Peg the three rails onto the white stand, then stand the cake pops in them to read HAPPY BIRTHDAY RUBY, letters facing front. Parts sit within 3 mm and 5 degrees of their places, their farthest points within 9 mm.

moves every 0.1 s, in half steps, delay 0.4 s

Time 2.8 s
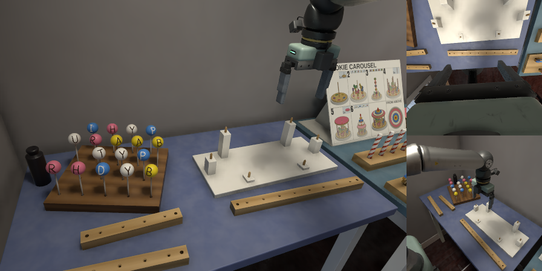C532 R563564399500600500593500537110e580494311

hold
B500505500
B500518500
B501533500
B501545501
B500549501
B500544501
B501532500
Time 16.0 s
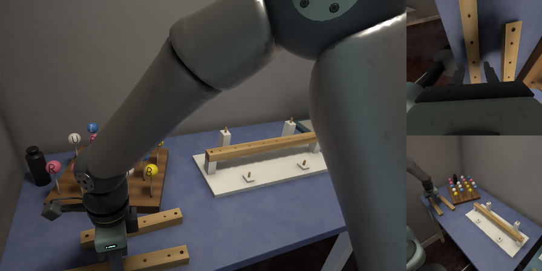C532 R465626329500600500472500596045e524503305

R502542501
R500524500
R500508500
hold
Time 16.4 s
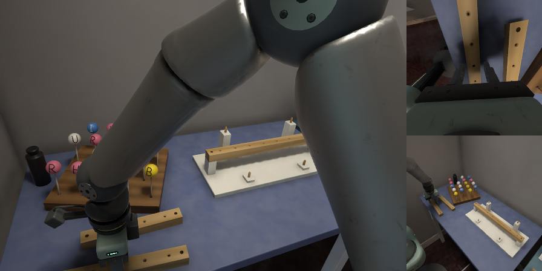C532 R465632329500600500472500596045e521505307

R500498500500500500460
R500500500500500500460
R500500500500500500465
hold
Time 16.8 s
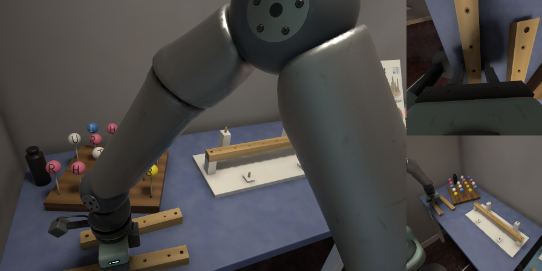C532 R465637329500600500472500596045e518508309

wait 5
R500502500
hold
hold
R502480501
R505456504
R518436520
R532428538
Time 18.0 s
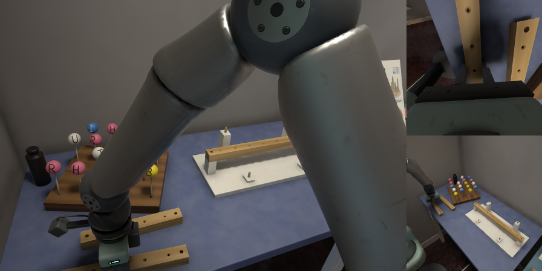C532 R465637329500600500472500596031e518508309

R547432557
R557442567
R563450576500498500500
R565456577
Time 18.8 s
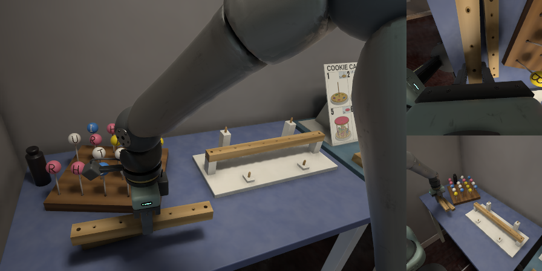C532 R479615345500600500471500596031e536499306

R565470581501498498500
R564470583
R566472584500498500500e512508524
R566472584
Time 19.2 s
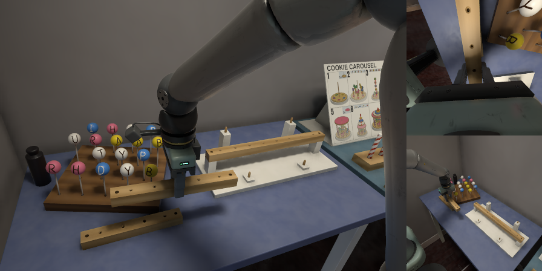C532 R493607363500600500470500595031e544497307

R566474584
R566476584501498498500
R566476584
R565478586502498501500
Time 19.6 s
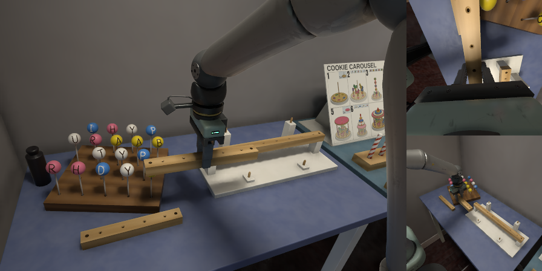C532 R508600381500600499469501595031e548499313

R567482586502498501500
R565484586500498500500
R565488586
R567494588
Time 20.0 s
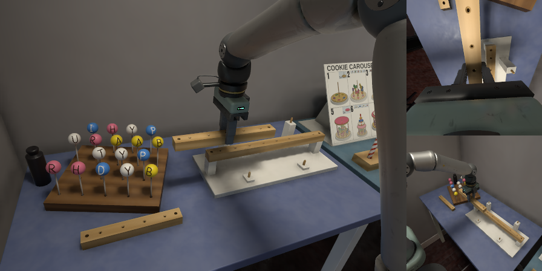C532 R522595400501600499467501594031e551503321

R565504587503498499500
R561514586
R557526580
R549538568500498500500
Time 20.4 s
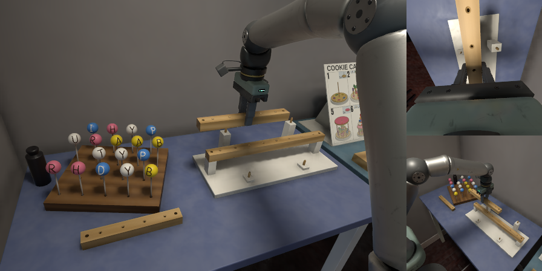C532 R537591419500600499466501594031e556511334

R528544543
R512540520
R502522505
R500508500
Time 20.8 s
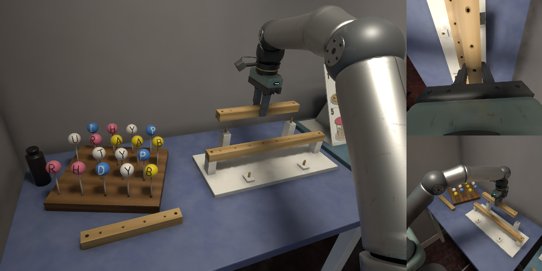C532 R551594438500600500465500594031e560526348

hold
hold
R500500500
hold
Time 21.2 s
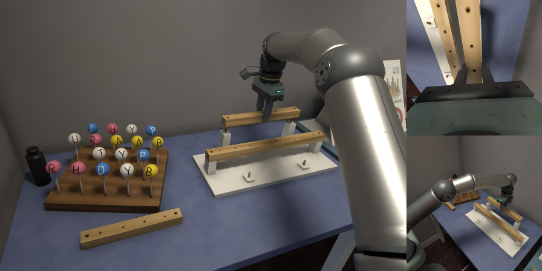C532 R555602444500600500464500593031e561534354

R498508499
R498514499
R499518497
R501520498
R501524498
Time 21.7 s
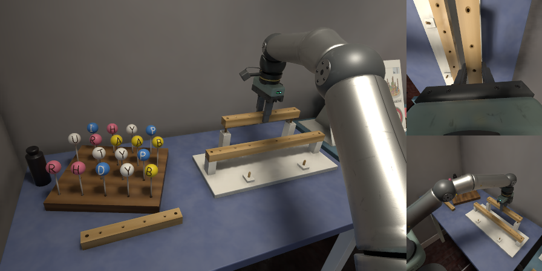C532 R555602444500600500464500593031e561534354

R501532498
R501526498
hold
hold
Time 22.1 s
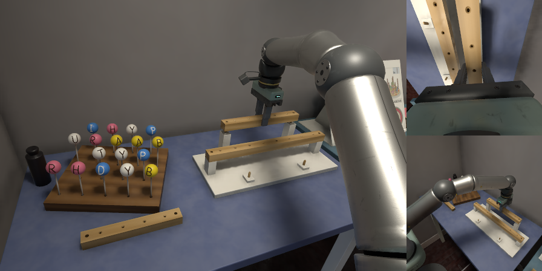C532 R555606444500600500464500593031e561534354

R501506498500502500514
R501498498
R501476498
R498448499
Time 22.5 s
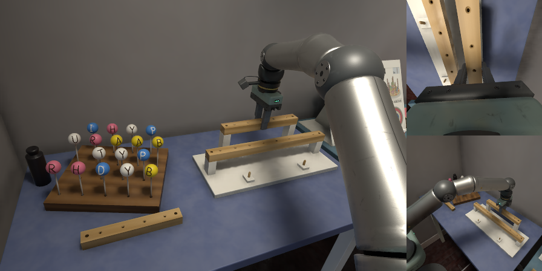C532 R555609444500600500464500593031e562535355

R492436493
R484438481
R462446460
R442456439
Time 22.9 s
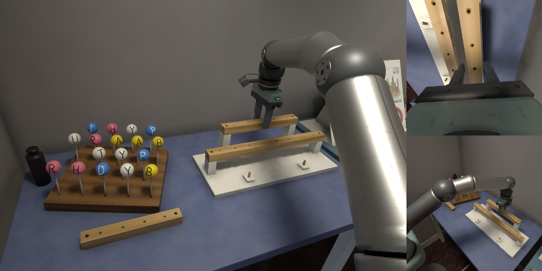C532 R555605443500600500465500594045e562534354

R431466424
R431478419
R427492418
R427500418
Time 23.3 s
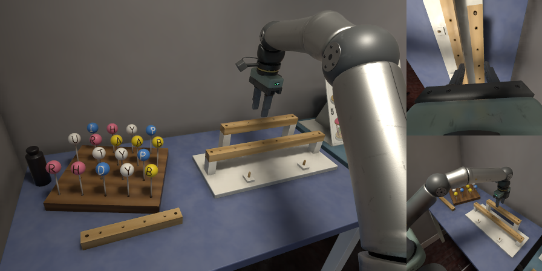C532 R549593437500600501465500594045e560526349

R429506419498498499500
R429512417
R429516419
R429518419
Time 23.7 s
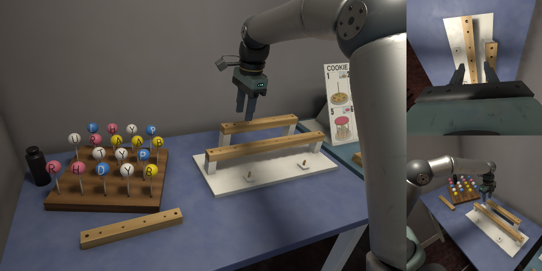C532 R533589419500600501465499594045e555512335

R426520420
R423520421
R424520425
R421520426
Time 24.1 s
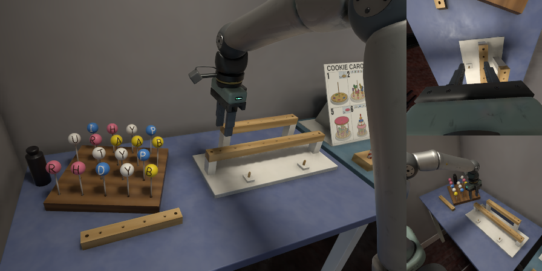C532 R517592401501600500464500593045e550504323

R419520428
R418520429
R417524433
R418530434
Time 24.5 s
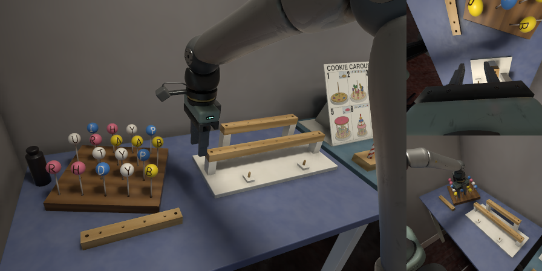C532 R500596384501600500464500593045e546500315

R423542438499500502500
R429558445
R444576457
R460586470
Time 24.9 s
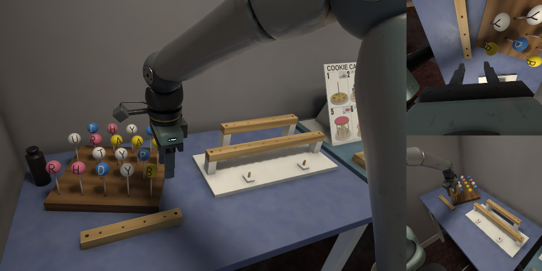C532 R482602368501600500464500593045e539500312

R479578483
R494558493
R501530498
R500510500
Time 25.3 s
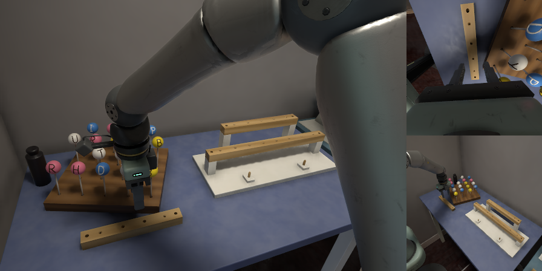C532 R468616357500600500464500593045e530504314

hold
hold
hold
hold
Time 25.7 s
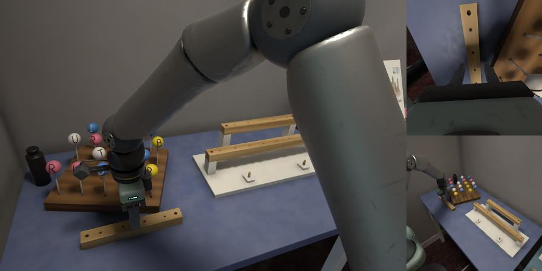C532 R466626356500600500464500593045e524509318

R500522500e487508501
R500544500
R500550500
R502542501
R500524500
hold
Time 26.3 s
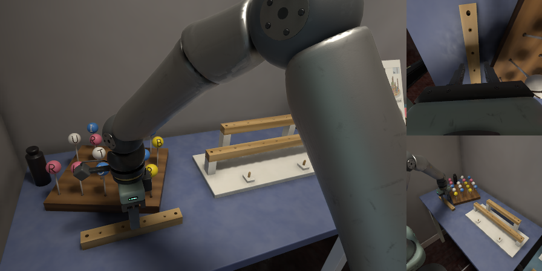C532 R466628356500600500464500593045e523510318

hold
R500500500500498500460
R500500500500498500460
R500500500500500500469
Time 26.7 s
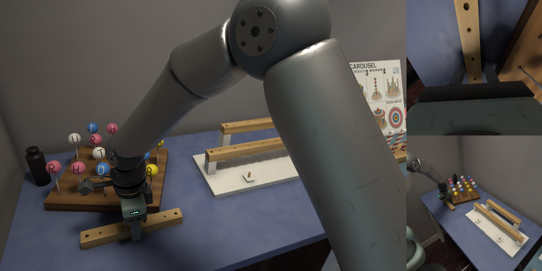C532 R466637356500600500464500593045e519514321

hold
hold
hold
R502478501
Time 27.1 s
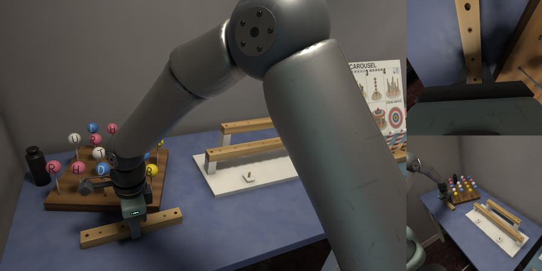C532 R466637356500600500463500593031e519514321

R506458502
R520442510
R535438520
R559444531
R577454540
R585464546
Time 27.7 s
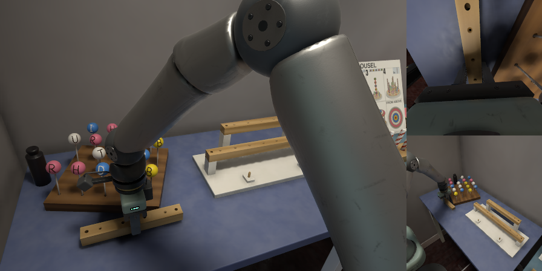C532 R467632356500600500464500593031e522511319

R589472547
R589476547
R591478548
R591480548
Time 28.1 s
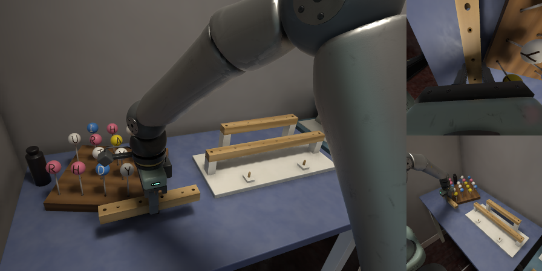C532 R479620362500600500463500593031e532505317

R590482550
R588482549
R591484548
R590488550
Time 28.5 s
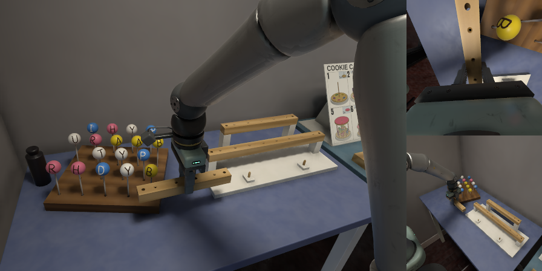C532 R499615373500600500463500593031e543501316

R589490552500502500500
R590494550
R589496552
R589502554
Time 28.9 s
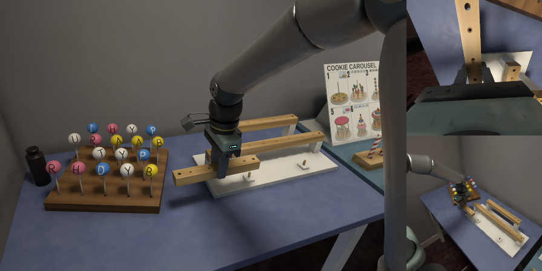C532 R519611384500600500463500593031e551500317

R589510554
R589516554
R586522550
R575534544
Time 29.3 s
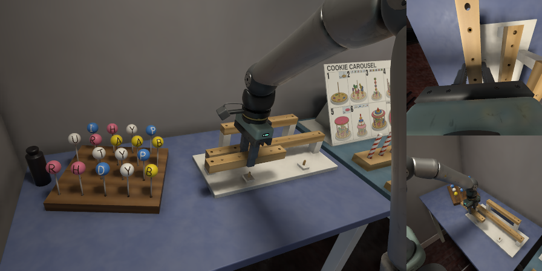C532 R539609395500600500464500593031e558502321

R560544538
R536546525
R515540510
R504524501
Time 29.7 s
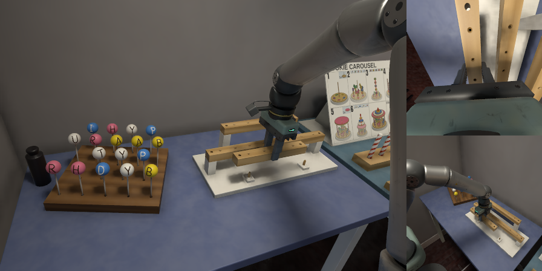C532 R558613407500600499464500593031e565508330

hold
hold
R500500500
hold
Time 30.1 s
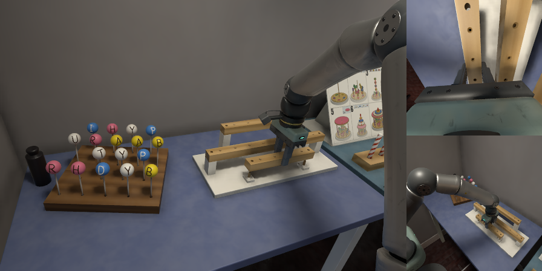C532 R567622413500600499464500593031e569514337

hold
R499506497
R497516497
R498520499
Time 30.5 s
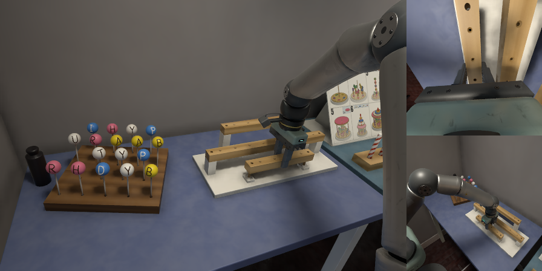C532 R567624413500600500464500593031e569514338

R500520500
R501524498
R500532496
R500528496
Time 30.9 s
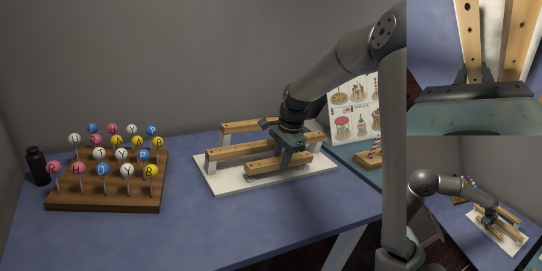C532 R567626412500600500464500593031e569515338

hold
hold
R501506498500500500514
R501498498
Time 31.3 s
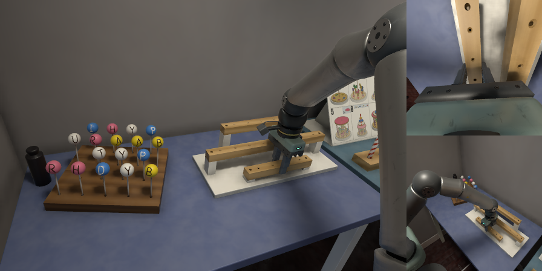C532 R567630412500600500464500593031e570517340

R500474500
R498448499
R491436496500508500500
R479430492500518500500e479468466
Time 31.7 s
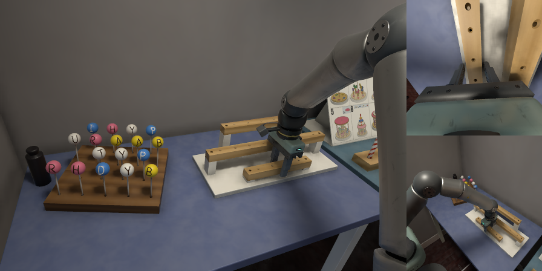C532 R567631412500600500464500593045e570517340

R461434485501526503500e470468462
R446442479501532503500
R440452477501536503500
R440460477501536503500
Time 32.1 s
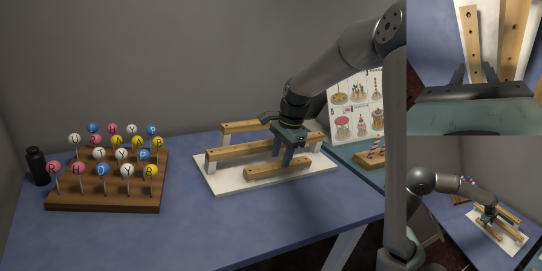C532 R566620411500600500469500595045e569513336

R442468478499536502500
R444472478499536502500
R446474479501536503500
R449476478501536503500
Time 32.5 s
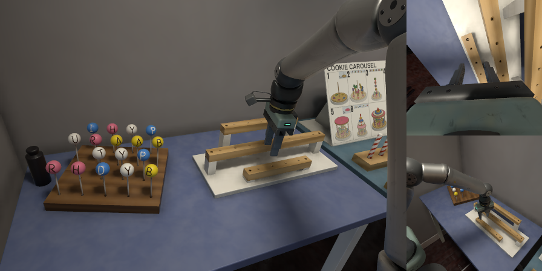C532 R554607407498600502493498600045e562506327

R450478480501536503500
R452480481501536503500
R452482481501536503500
R450484480501536503500
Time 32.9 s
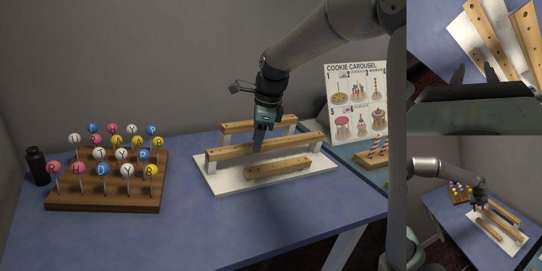C532 R542601402497600503521497598045e556502321

R452482481501536503500
R452482479501536503500
R452484481500536504500
R452484481500536504500
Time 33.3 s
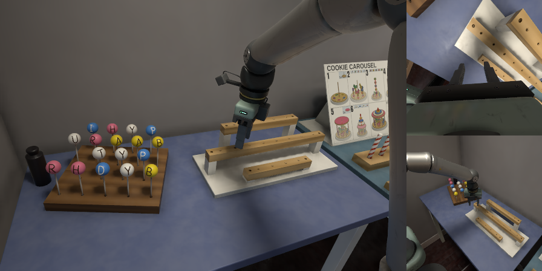C532 R531597398496600505547497588045e552500316

R453484482501536503500
R452484481501536503500
R450486480501536503500
R450488480501536503500
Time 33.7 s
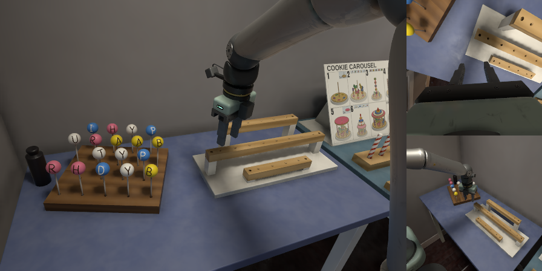C532 R520593394496600507570498572045e549498311

R448488480501536503500
R448488480501536503500
R446490479501536503500
R442492478501536503500
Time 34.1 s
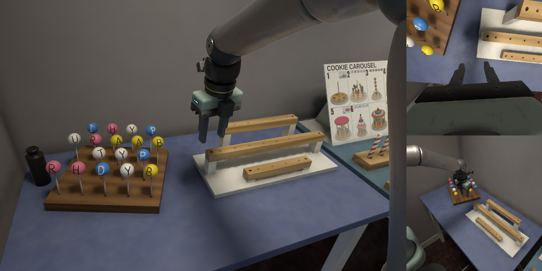C532 R509590389496599509587499550045e546497307

R438496476499536502500
R436502477501536503500
R431510478501536503500
R430520475501536503500
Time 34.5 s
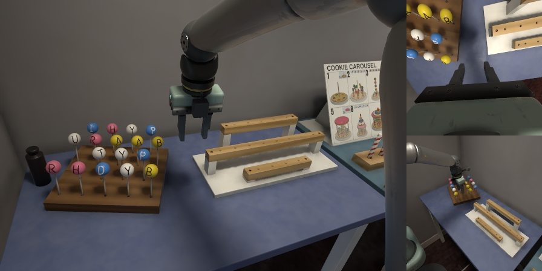C532 R497587385497599511597500524045e542497305

R438536482501532503500
R453546488501526503500
R474550496501516503500
R490544503499508502500
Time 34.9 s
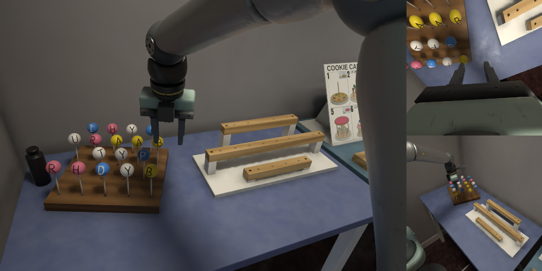C532 R482588379499599512600502496045e535498304

R500526504
R501508503500500500500
hold
R500500500
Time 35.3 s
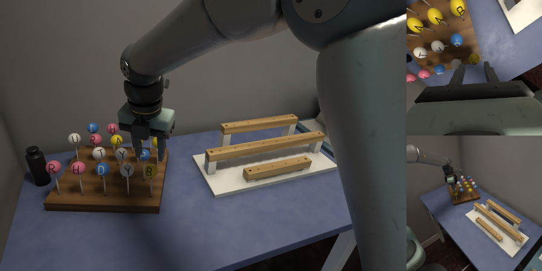C532 R474598377500599513598503480045e528502306

R500504500
R499516502
R499532504
R500540506
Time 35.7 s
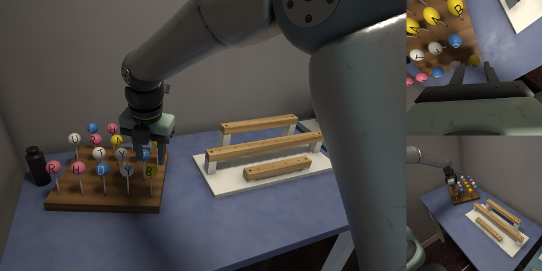C532 R474600378500599513598503479045e526503307

R500538504500500500497
R501532503500500500496
R501526503
R499514502500500500497
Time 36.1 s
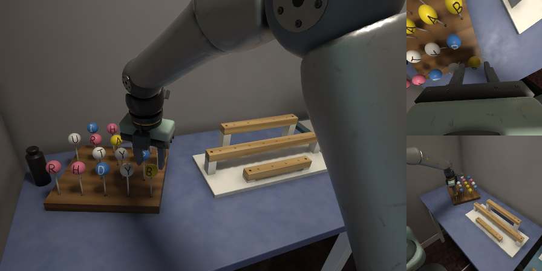C532 R474605378500599513598503479045e525504309

hold
R500500500500500500497
R500500500
R500500500500500500497
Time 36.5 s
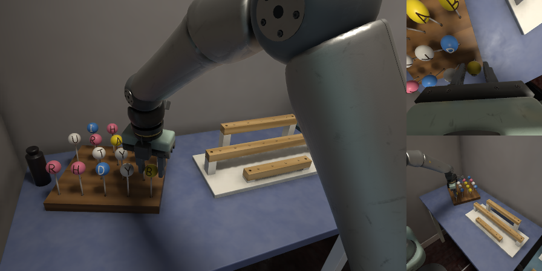C532 R474612379500599513598503479038e523506311

hold
R500496500
R500482500
R501464503
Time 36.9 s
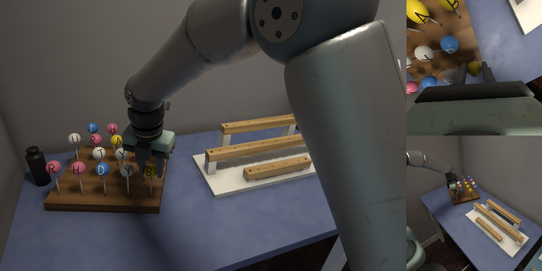C532 R474612379500599513598503479033e523507311

R506448507500498500500
R513438511500492500500
R527428524500486500500
R544426536501482498500
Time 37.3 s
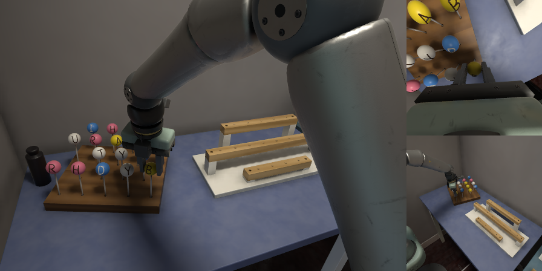C532 R474609379500599513598503479033e523506311

R559434547501478498500
R567446549501474498500
R572452552500472500500
R576458553501472498500
